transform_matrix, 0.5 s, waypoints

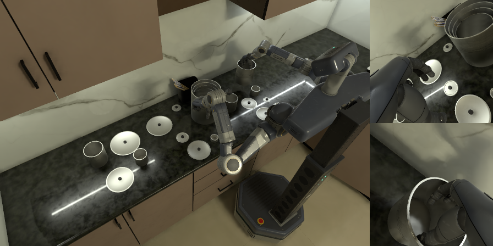R 680 -174 204, -9 0 -100, 100 2 -9, 72, tips 15 5 126, 21 78 126, 4 107 128, -14 104 122, -27 80 109. L 401 411 341, 0 -1 -100, -100 0 0, 69, tips 15 -5 124, 24 -89 125, 6 -89 125, -10 -40 66, -21 -39 60. Base. Camera -315 959 1321, 55 -33 -77, -54 -84 -2
right matrix: -0.018 0.995 -0.094 0.680 1.000 0.018 -0.002 -0.174 -0.001 -0.094 -0.996 0.204; gripper: 0.072; thumb: 0.015 0.005 0.126; index: 0.021 0.078 0.126; middle: 0.004 0.107 0.128; ring: -0.014 0.104 0.122; little: -0.027 0.080 0.109
left matrix: -0.003 -1.000 -0.005 0.401 -1.000 0.003 -0.006 0.411 0.006 0.005 -1.000 0.341; gripper: 0.069; thumb: 0.015 -0.005 0.124; index: 0.024 -0.089 0.125; middle: 0.006 -0.089 0.125; ring: -0.010 -0.040 0.066; little: -0.021 -0.039 0.060
base: 0.000 0.000 0.000

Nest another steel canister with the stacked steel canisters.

right matrix: 0.004 0.996 -0.090 0.602 1.000 -0.003 0.004 -0.152 0.004 -0.090 -0.996 0.300; gripper: 0.096; thumb: 0.022 -0.031 0.114; middle: 0.004 0.122 0.123; ring: -0.018 0.119 0.116; little: -0.027 0.081 0.109
left matrix: -0.003 -1.000 -0.005 0.401 -1.000 0.003 -0.005 0.411 0.005 0.004 -1.000 0.341; gripper: 0.070; thumb: 0.015 -0.004 0.124
